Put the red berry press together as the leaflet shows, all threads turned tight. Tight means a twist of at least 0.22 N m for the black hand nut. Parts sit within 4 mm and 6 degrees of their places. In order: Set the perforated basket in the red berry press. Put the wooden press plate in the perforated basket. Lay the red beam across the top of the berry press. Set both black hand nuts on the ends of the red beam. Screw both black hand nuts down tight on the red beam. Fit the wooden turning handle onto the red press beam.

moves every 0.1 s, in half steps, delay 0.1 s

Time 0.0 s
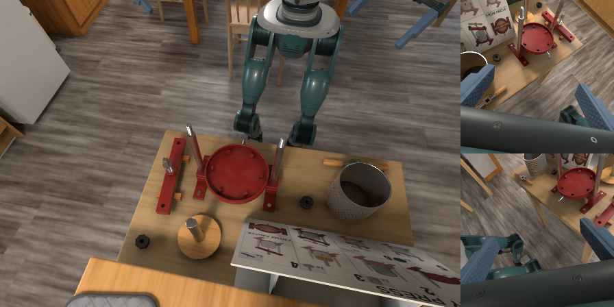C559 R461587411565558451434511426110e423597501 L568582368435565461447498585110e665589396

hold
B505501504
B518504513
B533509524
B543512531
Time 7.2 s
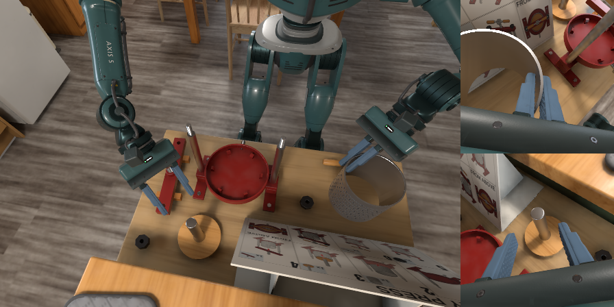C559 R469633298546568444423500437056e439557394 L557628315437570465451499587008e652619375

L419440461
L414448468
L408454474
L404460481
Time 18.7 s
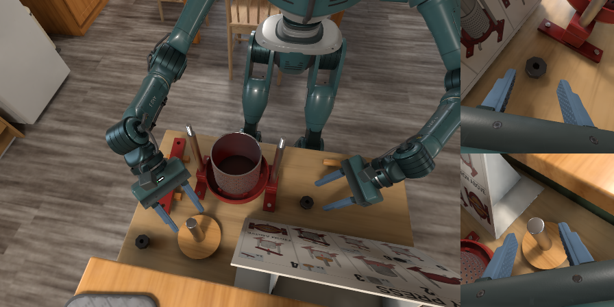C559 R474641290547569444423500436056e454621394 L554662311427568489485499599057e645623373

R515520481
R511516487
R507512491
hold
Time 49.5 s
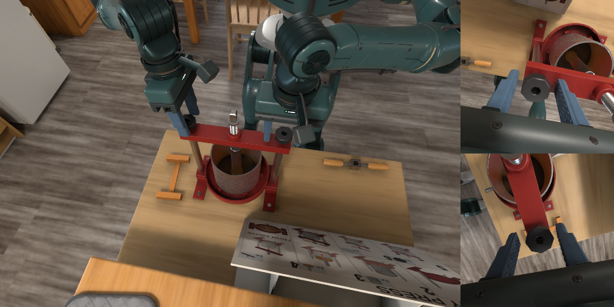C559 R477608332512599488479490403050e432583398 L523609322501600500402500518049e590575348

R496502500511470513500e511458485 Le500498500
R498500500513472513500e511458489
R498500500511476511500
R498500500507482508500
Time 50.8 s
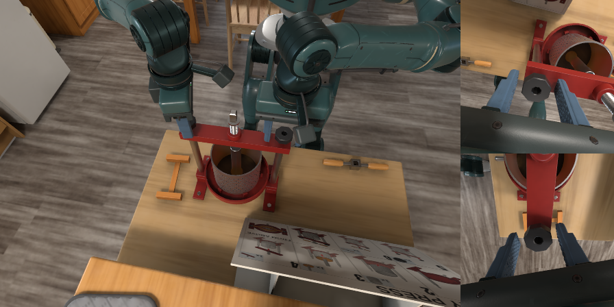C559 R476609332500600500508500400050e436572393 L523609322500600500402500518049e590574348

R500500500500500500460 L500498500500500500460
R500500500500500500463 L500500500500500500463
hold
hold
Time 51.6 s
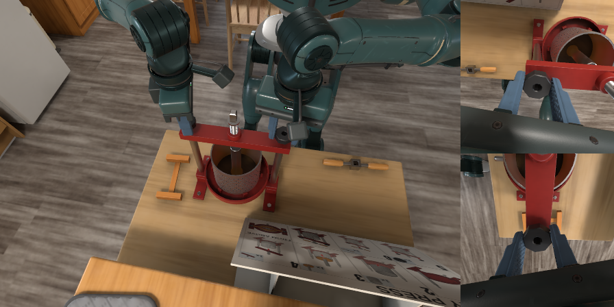C559 R476609332500600500507500400034e436573393 L524608322500600500408500540033e591572348

R500500502500586502500 L500500500500598502500
R500500502500606502500e500494500 L500500500500600502500
R500500502500610502500 L500500500500600502500
R500500502500608502500 L500500500500598502500
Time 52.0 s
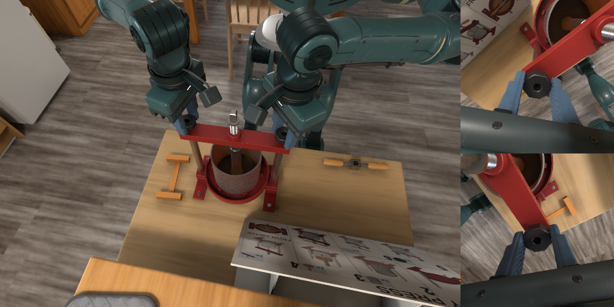C559 R476609332501600500445501416034e436572393 L523608322500600500461500592033e592571348

R500500502500608502500 L500500500502598502500
R500500502500610502500 L500500500502598500500
R500500502500610504500e500490502 L500500500502600500500
R500500502500610504500 L500500500502600502500
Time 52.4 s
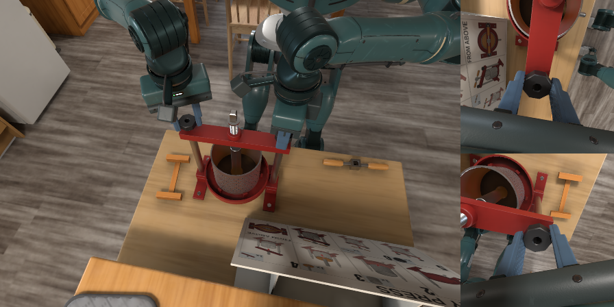C559 R476609332501600500401501484034e436572394 L523608322501600500535500594033e592570348

R500500502500608504500 L500500500502598502500
R500500502500608504500 L500500500500600500500
R500500502502610504500 L500500500500600500500
R500500502502610504500 L500500500500600502500
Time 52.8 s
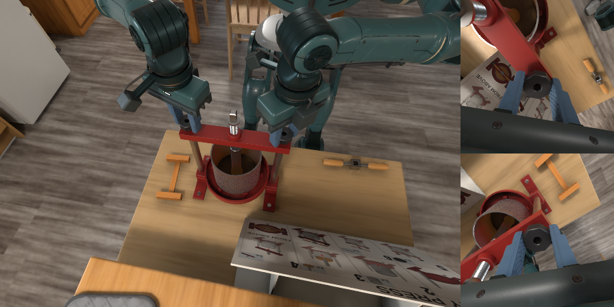C559 R476609332501600500421501561034e436571394 L524608322500600500590500543033e592571348

R500500502502608504500 L500500500500598502500
R500500502502608502500 L500500500500600500500
R500500502502608502500 L500500500500600502500
R500500502502608502500e502486500 L500500500502600502500
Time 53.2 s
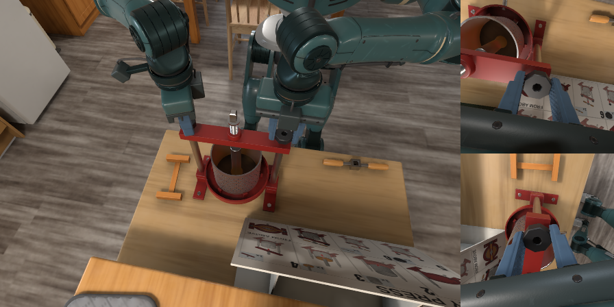C559 R476609332501600500492500600034e436571394 L524608322501600500595499469033e592570348

R500500502502602502500 L500500500500592502500
R500500502502562502500 L500500500500556502500
R500500502502520502500
L500500500500504500500
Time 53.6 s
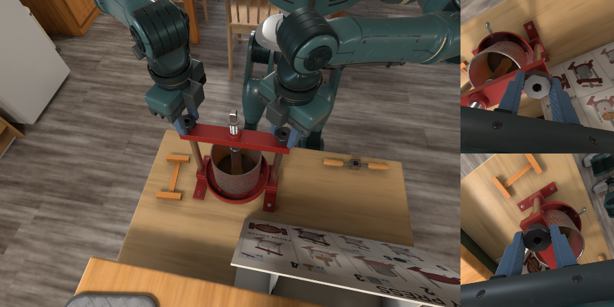C559 R476609332500600500548500588034e436569394 L524608322500600500566500425033e592570348

hold
hold
R500500502500500500510 L500500500500500500510
hold
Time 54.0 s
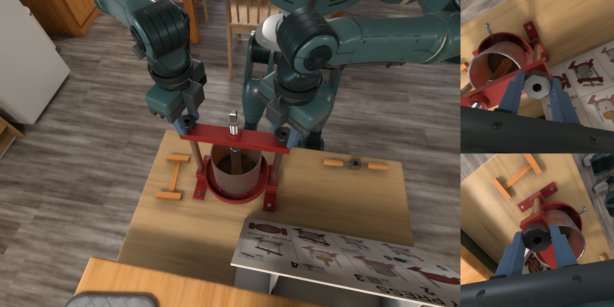C559 R476609332500600500549500587034e436569394 L524608322501600500566500425033e592570348

hold
hold
R500500498502492500500 L500500500502492500500
R500500500502452500500 L500500500502452500500
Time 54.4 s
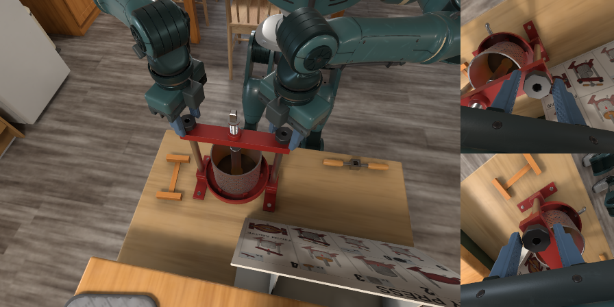C559 R476609332500600500548500587044e436569394 L524608322501600500566500425043e592570348

R500500500500412498500 L500500500500412500500
R500500500500394498500 L500500500498396500500
R500498500500392500500 L500500500500392500500
R500500500500392500500 L500500500500390500500
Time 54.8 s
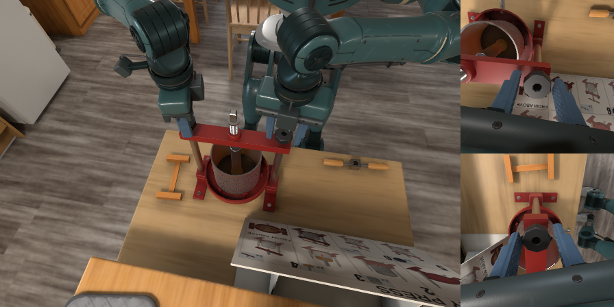C559 R476609332500600501485499599044e436570394 L524608322500600500598500481043e592570348

R500500500500390498500 L500500500500390498500
R500500500502390498500 L500500500500392498500
R500500500502390498500 L500500500500390500500e496508498
R500500500500392498500 L500500500500390500500
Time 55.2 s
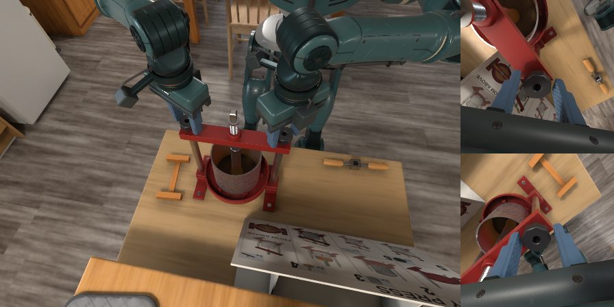C559 R476609332500600501416500555044e436571394 L523608322500600500580499560043e592570348

R500500500500392498500 L500500500500390500500
R500500500500390500500 L500500500500392500500
R500500500500390498500 L500500500500392500500
R500500500502390498500 L500500500500390498500
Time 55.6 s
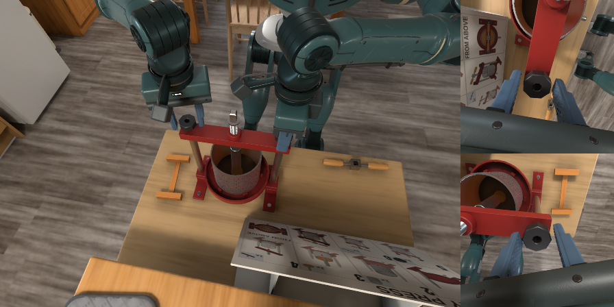C559 R476609332500600500403500475044e436572393 L524608322500600500509500600043e592571348

R500500500500392498500e500496500 L500500500500390498500
R502500500500392498500 L500500500500390500500
R500500500500390498500 L500500500500390500500
R500502500500390498500 L500500500500392500500
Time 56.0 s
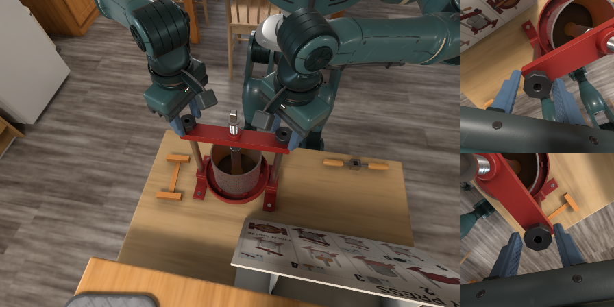C559 R476609332500600500454500411044e436572394 L524608322500600500431500573043e592571348

R498500500500392500500 L500500500500392498500
R500500500502392500500 L500500500500390498500
R502500500502390498500 L500500500500392500500
R500500500500390498500e496484506 L500500500500392500500
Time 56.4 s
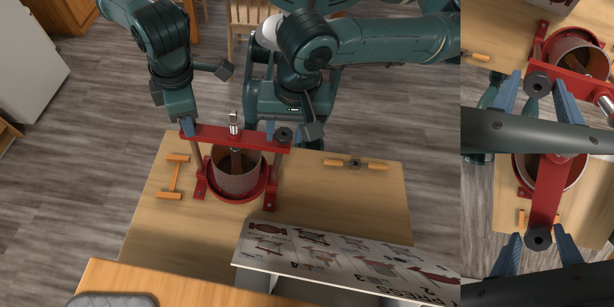C559 R476609332500600501535501406044e436573393 L524608322500600500400500498043e592571348

R500500500500392498500 L500500500500392500500
R500498500500392498500 L500500500500390498500
R500500500500392500500 L500500500502390498500
R498500500500392500500e500498500 L500500500500392500500
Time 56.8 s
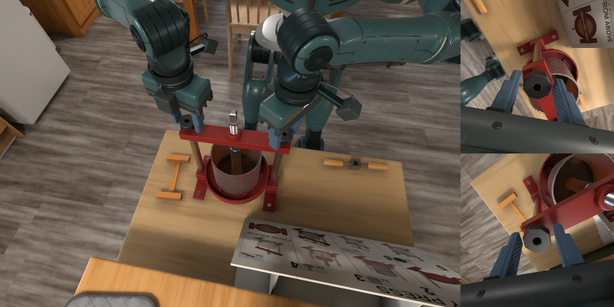C559 R476609332501600500593500464044e436571394 L524608322500600500435501424043e592570348

R500500500502398500500 L500500500500400500500
R500500500502436500500 L500500500500438500500
L500500500500478500500
hold
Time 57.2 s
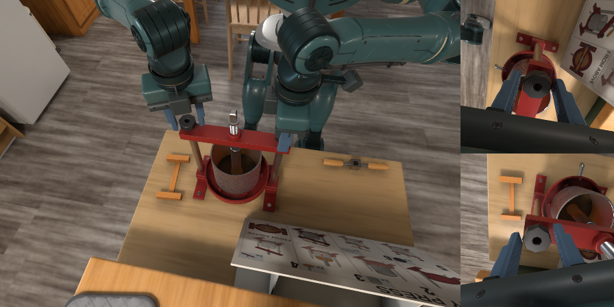C559 R476609332500600501598500522044e436571394 L523608322500600500488500401043e592570348

R500500500500500500460 L500500500500500500460
R500500500500500500460 L500500500500500500460
R500500500500500500460 L500500500500500500460
R500500500500500500465 L500500500500500500465
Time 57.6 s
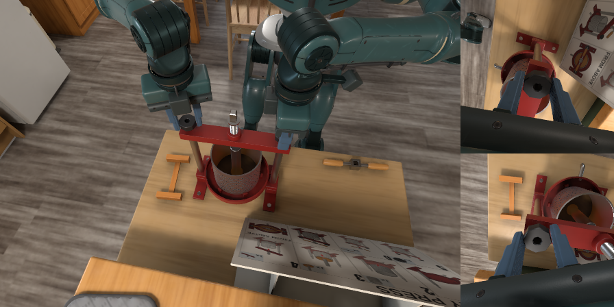C559 R476609332500600501597500522034e436571394 L524608322500600500489500401034e592570348

R500500500500508500500 L500500500500508500500
R500500500500548500500 L500500500500548500500
R500500500498588500500 L500500500500588500500
R500500500498606502500 L500500500500606500500
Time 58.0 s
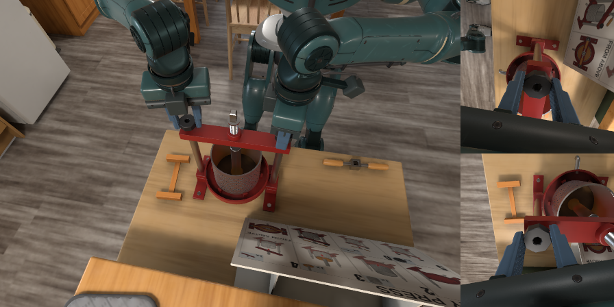C559 R476609332500600501600500497034e436571394 L524608322500600500464500407033e592570348

R500500500500608502500e498492504 L500500500500608500500
R500500500500610502500 L500500500500610500500
R500500500500610504500 L500500500500610502500
R498500500500610504500 L500500500500610502500
